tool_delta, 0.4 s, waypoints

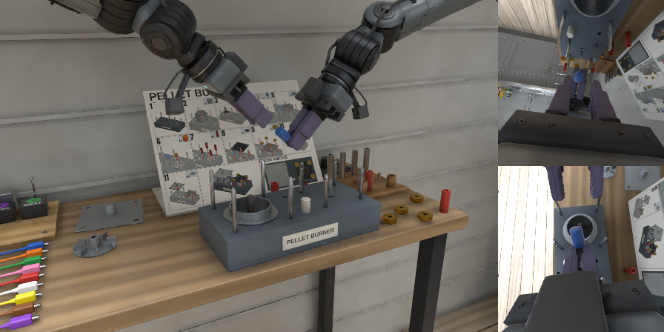R 79 183 707, -61 74 -27, -49 -9 87, 9. L 13 128 677, 64 71 28, -40 0 92, 32. Base. Camera 373, -1 31 95, 100 3 0

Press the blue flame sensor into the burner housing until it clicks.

R512500507499505515491 L500500500 B500500500
